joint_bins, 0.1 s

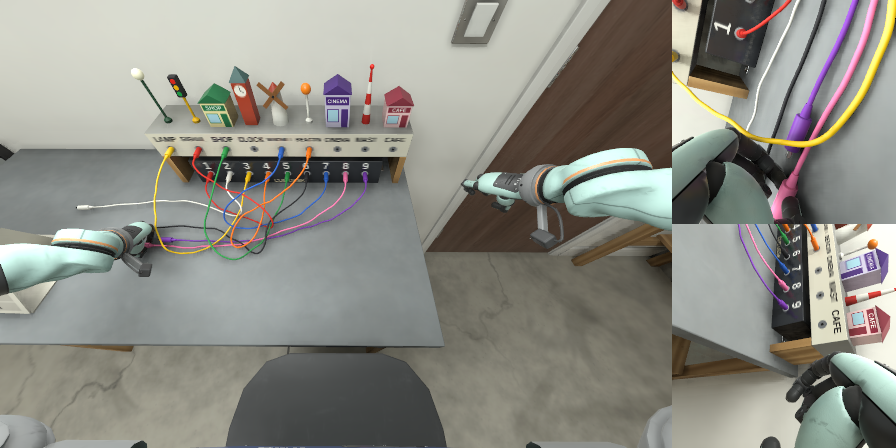R joints 68 101 -66 131 70 -45 26, 478 -316 128, 31 -30 -90, 69 72 0, 23, tips 13 15 90, 13 64 91, 5 37 62. L joints 38 100 -64 120 36 -55 80, 433 481 -1, 2 42 -91, -100 3 0, 2, tips 15 -27 89, 16 -47 90, 5 -36 59. Torso joints 195. Base. Head 0 46. Camera 166 -1 503, 55 0 -83, 0 -100 0

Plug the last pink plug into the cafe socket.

128 128 128 128 128 128 128 72 128 128 128 128 128 128 128 128 128 128 129 128 129 128 128 128 0 128 128 128 128 128 128 128 128 128 128 128 128 128 128 128
